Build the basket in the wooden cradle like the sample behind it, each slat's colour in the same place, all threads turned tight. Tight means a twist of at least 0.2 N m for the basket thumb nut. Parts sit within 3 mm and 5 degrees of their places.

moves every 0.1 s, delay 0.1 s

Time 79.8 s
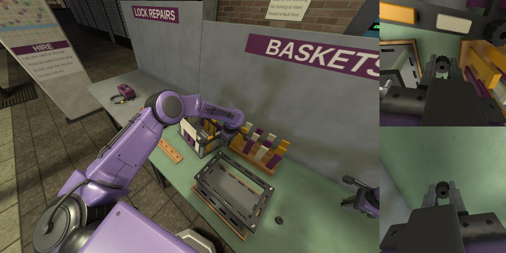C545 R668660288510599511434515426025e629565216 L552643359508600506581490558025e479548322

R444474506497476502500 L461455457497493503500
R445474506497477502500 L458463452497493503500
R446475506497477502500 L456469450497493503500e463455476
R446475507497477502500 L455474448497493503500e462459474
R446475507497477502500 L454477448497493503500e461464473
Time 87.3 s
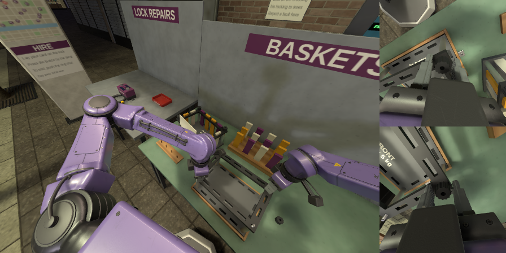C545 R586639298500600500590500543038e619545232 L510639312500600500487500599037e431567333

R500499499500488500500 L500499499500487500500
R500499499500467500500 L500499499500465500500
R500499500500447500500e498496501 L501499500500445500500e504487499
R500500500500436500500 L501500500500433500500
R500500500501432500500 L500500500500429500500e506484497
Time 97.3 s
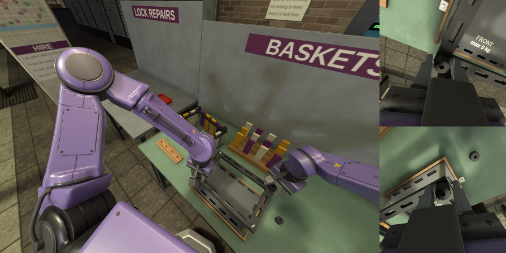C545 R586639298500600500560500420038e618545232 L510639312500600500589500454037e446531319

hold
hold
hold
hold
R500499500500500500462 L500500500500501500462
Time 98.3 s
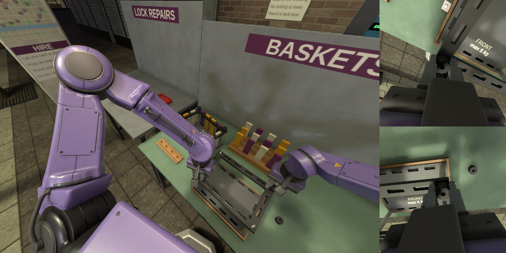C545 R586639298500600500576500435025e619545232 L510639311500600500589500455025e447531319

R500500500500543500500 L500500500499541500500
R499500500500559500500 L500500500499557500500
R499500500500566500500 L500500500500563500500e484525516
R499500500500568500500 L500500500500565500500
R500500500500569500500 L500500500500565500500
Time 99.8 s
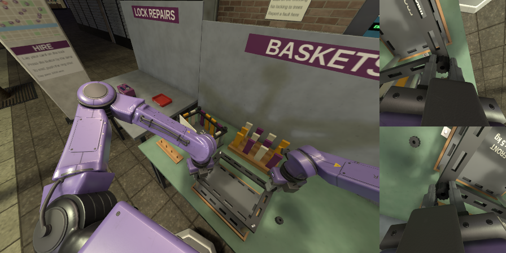C545 R586639298500600500402500519025e619545232 L510640311500600500401500483025e434555331

R500500500500569500500 L500501501500566500500e494519504
R500500500500569500500 L500501501500566500500
R501500500500569500500 L500501501500565500500
R501500500499570500500 L500501501500565500500e495518503
R501501500499570500500 L500501501500565500500
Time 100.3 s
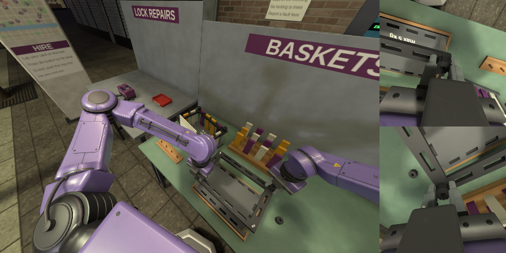C545 R586640299500600500471500596025e619545232 L510640311500600500435500576025e432563333

R501501500499570500500 L500501501500566500500
R501501499499569500500 L500501500500566500500e498516501
R501501499499569500500 L500501500500566500500
R501501499499569500500e499499500 L500501500500566500500e498517501
R501501499499566500500 L500501500500562500500
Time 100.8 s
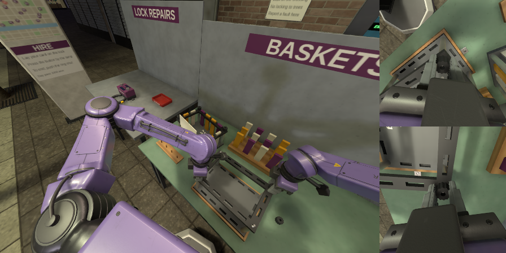C545 R586639299500600500564500577025e619545232 L510639311500600500523500597025e431569333

R501501499499547500500 L500501500500545500500
R501501499499526500500
L500501500500509500500
hold
hold
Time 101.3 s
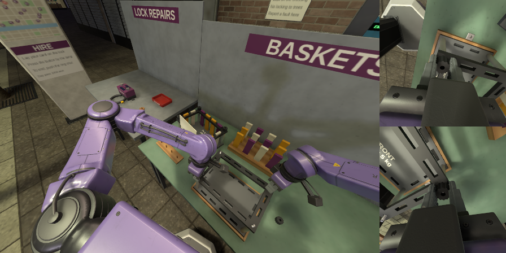C545 R586640299500600500590500544025e618545232 L510640312500600500559500581025e431572334

hold
R501501499499500500513 L500501500500500500513
hold
hold
R500500499
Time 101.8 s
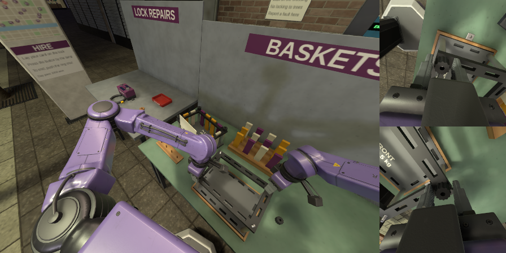C545 R586640298500600500590500543038e618545232 L510640312500600500559500581038e430572333

R499499499500488500500 L500499500500487500500
R499499499500467500500 L500499500500466500500e501496500
R500499500500447500500 L500500500500446500500
R500500500500436500500 L500500500500434500500
R500500500500432501500 L501500500500430500500e503485499
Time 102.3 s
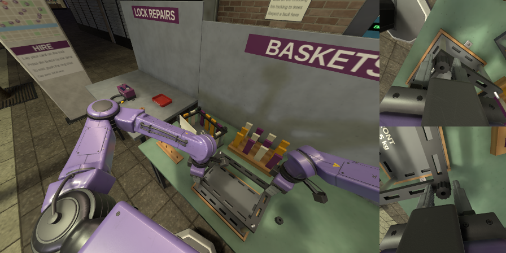C545 R586640298500600499560500580038e618545232 L510640312500600500514500599038e431570333

R500500500500431501500 L500499500500429500500
R500500500500431501500 L500499499500429500500
R500499500500431500500 L500499500500429500500e505481497
R500500500500431500500 L500499500500429501500e504484498
R500499500500431500500 L500500500500429501500
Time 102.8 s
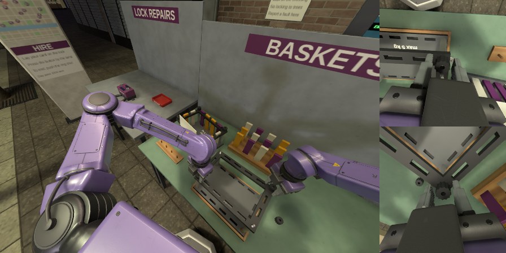C545 R586640298500600499467501594038e618545232 L510640312500600500423500564038e432562333

R500500500500431500500 L500499500500429500500
R500500500501431501500 L500500500500429500500e506481496
R500500499500431501500 L500500500500429500500
R500500499500431501500 L500500500500429500500e507482495
R500500500500430500500 L500500500500429500500
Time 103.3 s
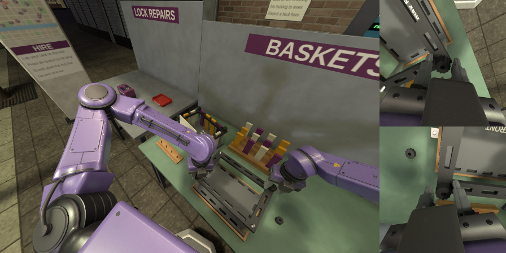C545 R586640298500600499403500524038e618545232 L511640312500600500405500469038e435554331

R500500500500430500500 L500500500500429500500e507481494
R500499500500431500500 L500499499500429500500
R500499500500431501500 L500499500500428500500e509479492
R500500500500431501500 L500499500500428500500
R500500500500431501500 L500500500499429500500e510478490
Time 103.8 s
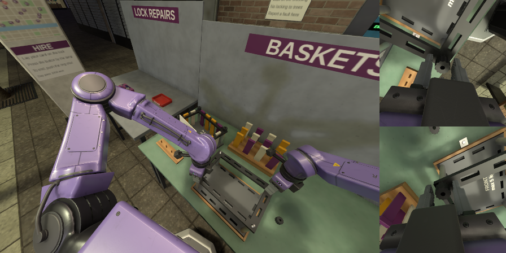C545 R586639298500600499426499432038e618545232 L511640312500600500477500403038e438545328

R500500500500431500500 L500500500499429500500
R500500500500431500500 L499500500499429500500e513477487
R500500500500431500500 L499500500500429501500e514476486
R500500500500431501500 L500500500500429501500
R500500500500431501500 L500500500500441500500
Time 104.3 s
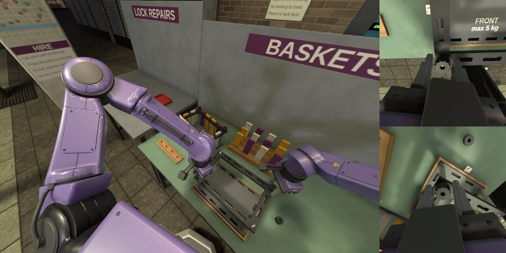C545 R586639298500600499516499401038e618545232 L510640311500600500571500429038e444535322

R500500500500431501500 L500499500500463500500e508487491
R500500500500442500500 L500499500500483500500
R499499500500463500500
hold
hold
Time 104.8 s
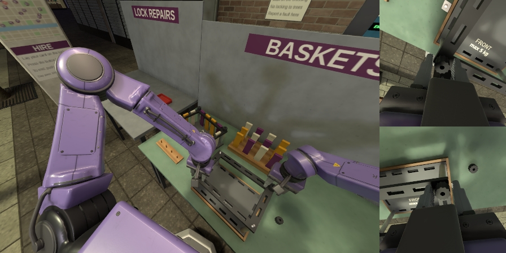C545 R586639298500600500576500436038e619545232 L511640312500600500590500456038e446532320

hold
hold
R500500500500500500462 L500500500500500500462
hold
hold
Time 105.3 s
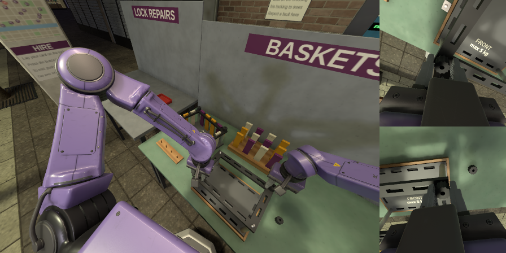C545 R586639298500600500577500436025e619545232 L511640312500600500590500456025e446532320

hold
R500500500500512500500 L500501500500512500500
R500500500500533500500 L500501500500532500500
R500500500500553500500e499498500 L500501500500550500500e487520513
R500501500500564500500 L499501500500561500500
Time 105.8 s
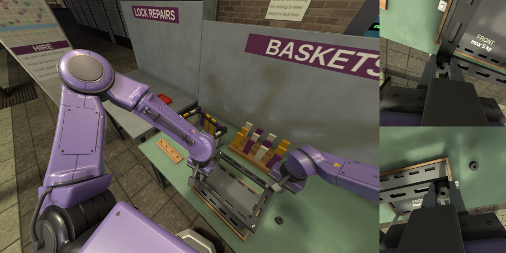C545 R585639298500600500556500417025e618545232 L511640312500600500575500433025e444534322

R500501500500568500500 L499501500500564500500e484526516
R500501500500569499500 L499501500500566500500
R501501499500569499500 L499501500500566500500
R501501499500569499500 L499501500500567500500e488524511
R501501499500569499500 L499501500500566500500
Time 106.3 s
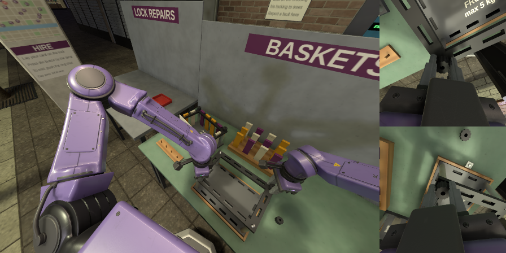C545 R585639298500600500463500407025e618545232 L511640311500600500492500400025e439544327

R501501499499569499500 L499501500500566500500e488525510
R501501499499569499500 L499501501500566500500
R501501499499569499500 L499501501499567500500
R501501499499569500500 L499501501500567500500e493521506
R501501499499570500500 L500501501500566500500
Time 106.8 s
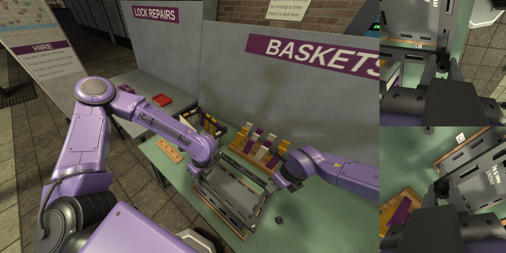C545 R586639299500600500402500480025e619545232 L511640311500600500415500448025e436552330

R501501499499570500500 L500501501500566500500e493522506
R500501499499569500500 L500501501500566500500
R500501499499569500500 L500501501500566500500
R500501500499569500500 L500501501500566500500e496519503
R500501500499569500500e498498502 L501501501500566500500
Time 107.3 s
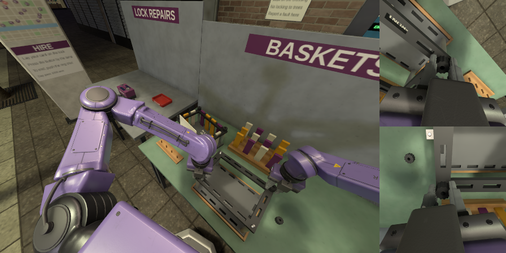C545 R586640298500600500423500563025e619546232 L510640311500600500404500529025e434559332

R500501500499569500500 L501501501500567500500
R500501500499569500500 L501501501500567500500e496519503
R500501500499569500500 L501501501500567500500
R500501500499570500500 L501501501500566500500
R500501500500570500500 L501501500500567500500e499516501
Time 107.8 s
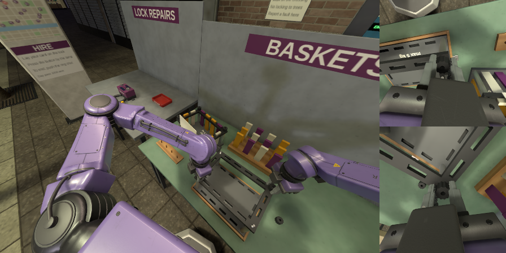C545 R586640298500600500519500598026e619545232 L510640312500600500475500597026e431567333

R500501500500570500500 L501501500500567500500
R500501500500570500500 L500501500500567500500
R500501500500559500500 L500501500500556500500
R501501500500539500500 L500501500500537500500
Le498507501
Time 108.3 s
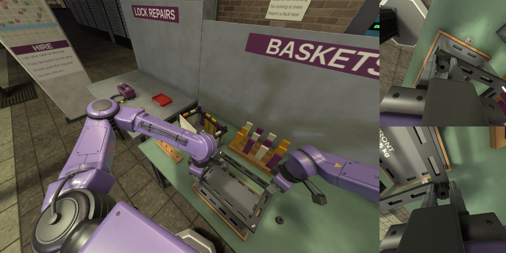C545 R586639298500600500587500549026e619545232 L510639312500600500555500584026e431571334

hold
hold
hold
hold
R500501501499501500513 L500501500500500500513
hold
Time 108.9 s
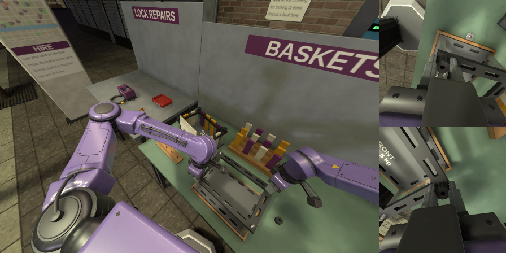C545 R586641298500600500590500545025e619546232 L511641312500600500559500581025e431574334

hold
hold
R500498500 L500498500
R500492499501497500500 L500489500500496500500
R500485500501493500500 L500479500500490500500
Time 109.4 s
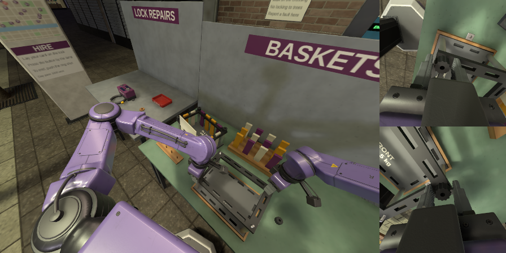C545 R586641298500600499590500544038e619546232 L510641311500600500559500581038e430573334

R500477500500488500500 L500468500500484500500
R500472500500485500500 L500462499500480500500
R500469500500483500500 L500462500500481500500
R500470499500483500500 L500467500500484500500
R500473499500485500500 L500478500
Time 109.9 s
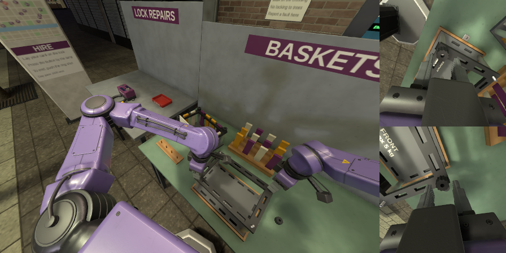C545 R586631298500600500580500560038e618542228 L510628312500600500539500592038e429563332

R500477500500489500500
R500485501
R500492501
hold
R500499500
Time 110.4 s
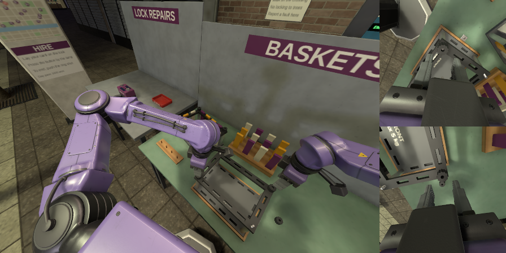C545 R586624298500600500573500569038e618540226 L510624311500600500533500594038e429561332

hold
hold
B500500498
B501500494
B501500487
B502500479
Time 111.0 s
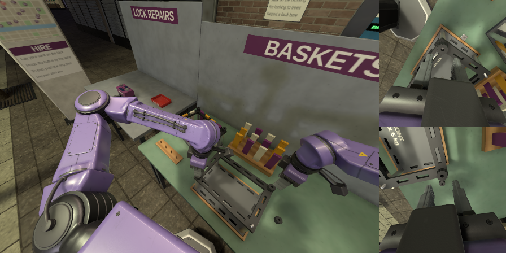C545 R586623298500600500573500569038e618540226 L511624311500600500533500594038e430561332

B503500472
R501500499 B504500466
L501500500 B504500459
B505500453
B506500447
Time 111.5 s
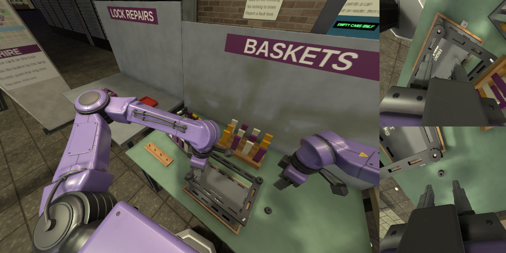C545 R586623298500600500573500569038e618540226 L511624311500600500533500594038e429561332

R501500499 B506500442
L501500500 B507500436
Le501504501 B507500431
B508499427
B508499424
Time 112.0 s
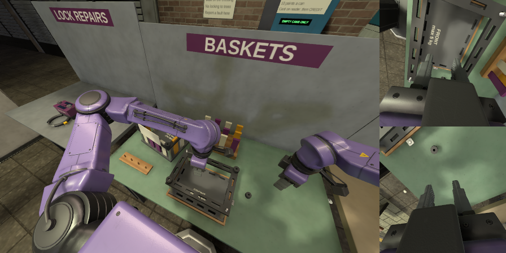C545 R586624298500600500573500569038e618540226 L511624311500600500533500594038e430562332

R500500499 B509499421
B509499418
B509499415
B509499414
B509499413
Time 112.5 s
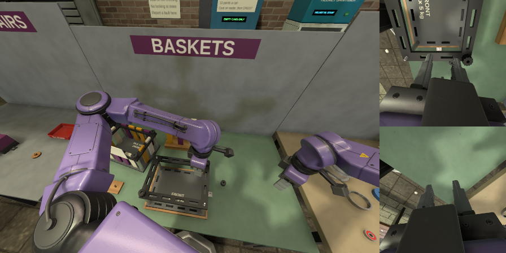C545 R586624298500600500573500569038e618540225 L511624311500600500533500594038e429562332

B509499412
B509499412
B509499413
B509499414
B509499415
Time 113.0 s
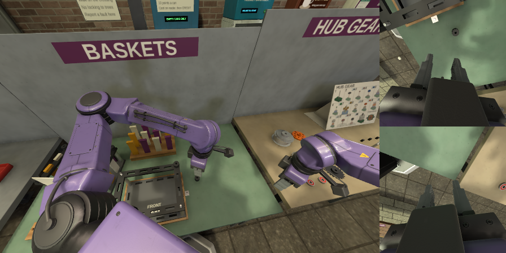C545 R586624298500600500573500569038e617540229 L511624311500600500533500594038e426562329

B509499418
B509499422
B508499425
B507499429
B507499433
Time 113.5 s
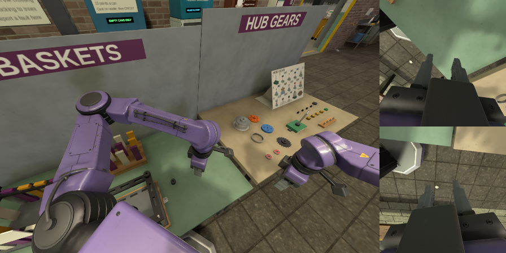C545 R586624298500600500573500569038e617540228 L511624311500600500533500594038e426562330

B507499438
B506499443
B505499449
B504499455
R499499500 B504499461
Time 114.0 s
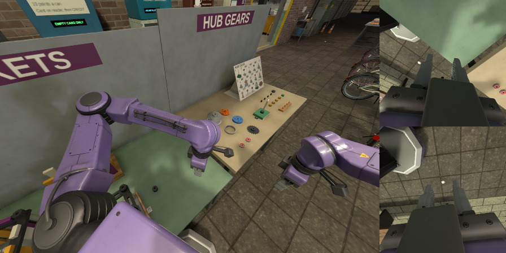C545 R586624298500600500573500569038e618540226 L511624311500600500533500594038e429562332

B503499467
R499500501 B503500474
L499500500 B502500481
B501500488
hold
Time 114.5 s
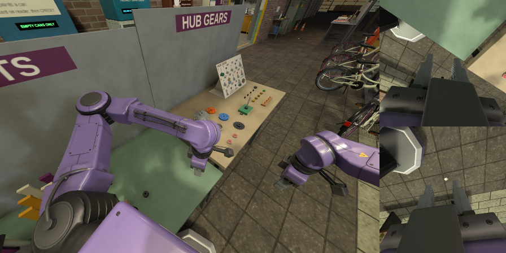C545 R586624298500600500573500569038e617540226 L511624311500600500533500594038e429562332

R499499500 B495500495
B485500491
B474500482
B464501474
R499498495 B455501466
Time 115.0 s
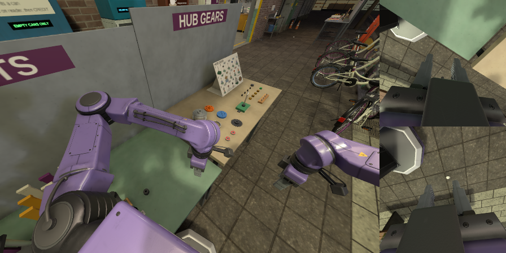C545 R586624298500600499573500569038e617540225 L511624311500600500533500594038e429562331

R500499496500500500500 B446502462
B440502458
L499499499500500500500 B435503455
L499499499 B432503454
B429503453
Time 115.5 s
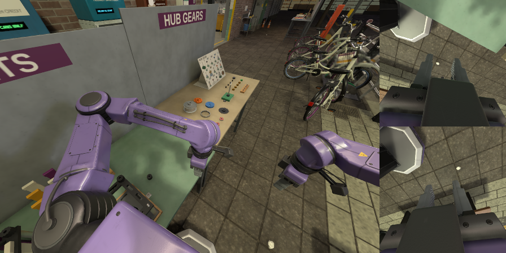C545 R586624298500600499573501569038e617540226 L511624311500600500533500594038e429562332

B429504454
B431504454
B435503458
B440503464
B447502467
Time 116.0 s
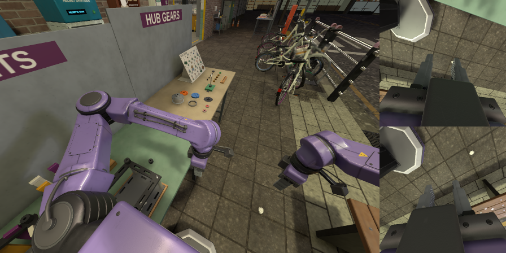C545 R586624298500600500573500569038e619540231 L511624312500600500533500594038e429562335

B455502472
L500501502 B464502478
B474501484
R500501503 B485501493
R500501504 B495501500
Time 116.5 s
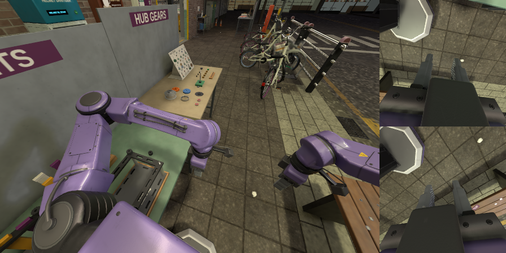C545 R586623299500600500573500569038e618540227 L511624312500600500533499594038e429563333

B500501507
B500501517
B499501527
L498499498 B498501538
L497499498500499500500 B498501547
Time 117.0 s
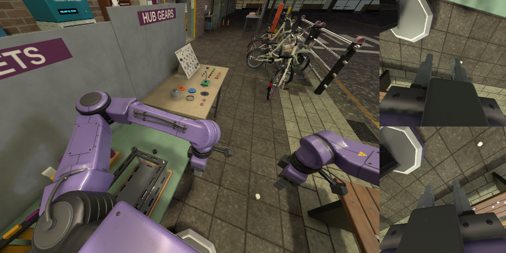C545 R585624298500600500573501569038e617540227 L510624312500600500533500594038e429562332

R498500501 B497501556
B497501564
R499500501500499500500 L500500501 B496501571
R499499500 B496501576
B496501580
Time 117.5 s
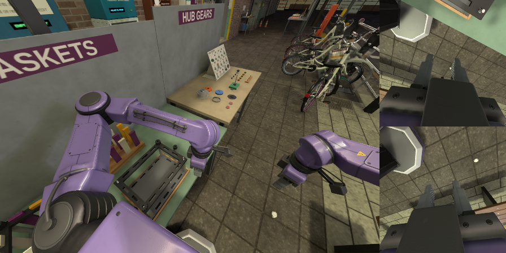C545 R585624299500600499572501569038e617540226 L510624311500600500532500595038e429562332

B496501583
L499500500 B496501585
B496501585
B495501584
B495501581
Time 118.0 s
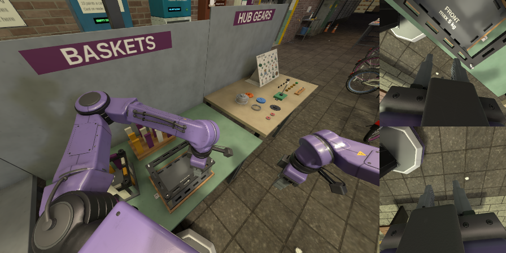C545 R585624299500600499572501570038e617540226 L510624311500600500532500595038e429562331

B496501579
B496501573
B496501566
L501500500 B496501558
B497501550
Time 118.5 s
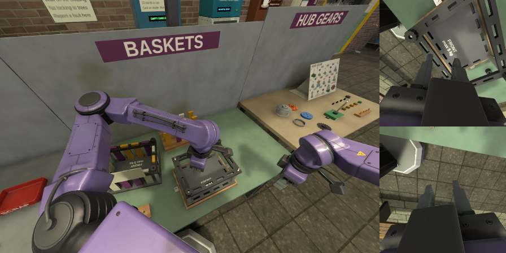C545 R585624299500600499572500569038e617540226 L510624311500600500532500595038e429562332

R501500499 B497501540
L501500500 B498501531
B498501520
R501500499 B499501509
R501500498500501500500 L502500499
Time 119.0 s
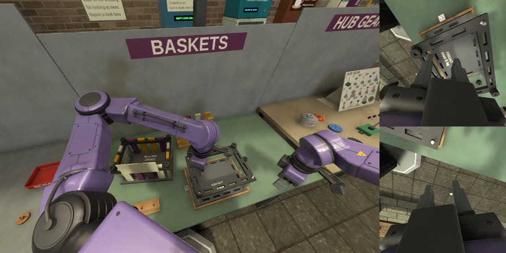C545 R586624298500600499572500569038e618540226 L510624312500600500532500595038e429562332

hold
hold
hold
hold
R500509511500497500508 L500500500500480500500 B500500500
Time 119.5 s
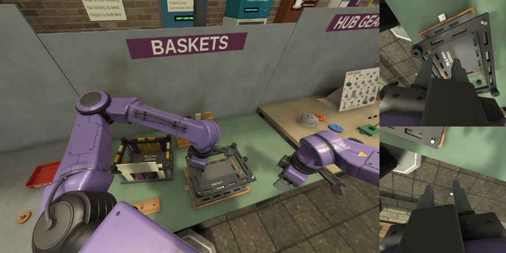C545 R586624298500600499573500569038e617540226 L511624311500600500532500595038e429562332

R500518523500493500500 L500500500500460500500
R500527534500487500500 L500500500500443500500e501483496
R500531541500482500500 L500500501500438500500
R500533543500478500500 L500500500500437500500
R499534544501476500500 L500500500500437500500e502481494
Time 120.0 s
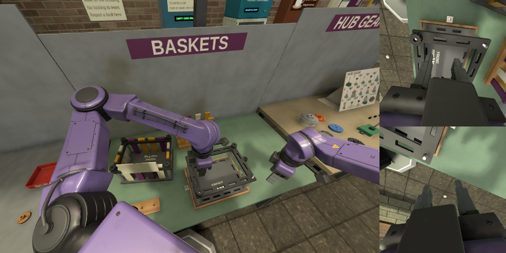C545 R586634311500600499559501581046e614545240 L511624311500600500463500593038e430556330

R500535544501475500500 L500500499500436500500
R500535544501475500500 L499500502500439500508
R500534545501476500500 L492501513500455500500e490492494
R500534545501476500500 L483502527500472500500e479504495
R499534545501476500500 L474504541500481500500e468513494
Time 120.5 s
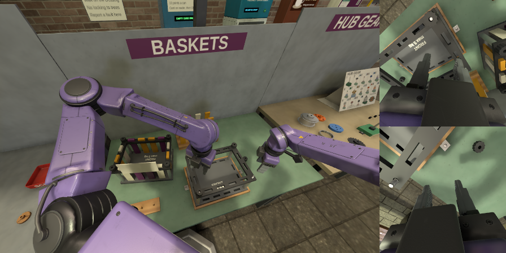C545 R586648329500600499528501596046e607556257 L508624315500600500410500543046e427551328

R499535545501475500500 L469505550500482500500e464515492
R499535545501475500500 L467506553500479500500e467516491
R500535545501477500500 L468505551500477500500
R500531541501482500500 L469505549500476501500
R500527535502488500500 L469505547500475501500
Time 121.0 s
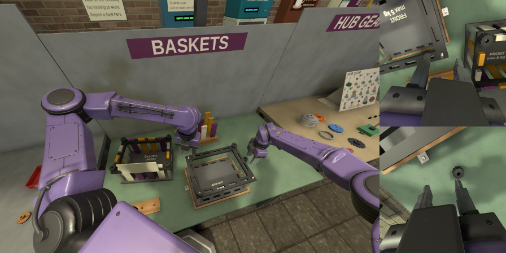C545 R586662347500600498495502600046e594574271 L496626335500600499401501515046e414557324

R500517523502493500500 L468505546500475501500
R500509512 L466505544501475500500
L464505542501475500500
L462504541501475500500
L460504539500475501500e483512491
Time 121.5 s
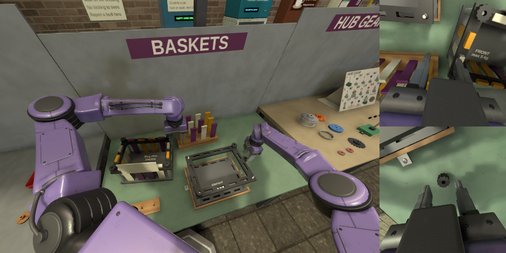C545 R586666353500600500489500599046e587582274 L482629354501600500402501479046e406560320

L458505538500475501500
L456506535500475501500
L454506533501475500500
L452505529501475500500
L451505527500475500500
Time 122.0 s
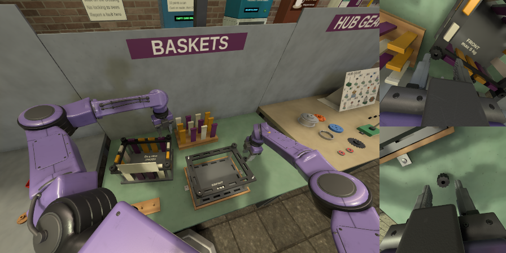C545 R586667353500600500489500599046e587582274 L464631368501600500416500446046e399565316

L449505524500475501500
L448505522500475501500
L448505520500475501500
L447505517500475500500
L446505514500476500500
